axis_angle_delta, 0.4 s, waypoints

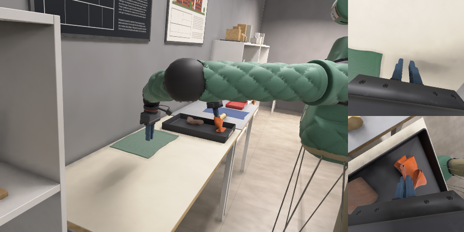R 697 -620 97, -30 1 -95, -91 29 29, 3. L 797 211 174, 0 0 -100, -1 100 0, 17. Base. Camera 247 1229 618, 38 -88 -28, -91 -41 8

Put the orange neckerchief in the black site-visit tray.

right position: 3.2 -0.3 -1.5; rotation: -0.17 0.96 -0.22 28.4; gripper: 0.0
left position: 0.1 0.0 -0.1; rotation: -0.33 0.94 -0.08 0.1
base: 0.0 0.0 0.0
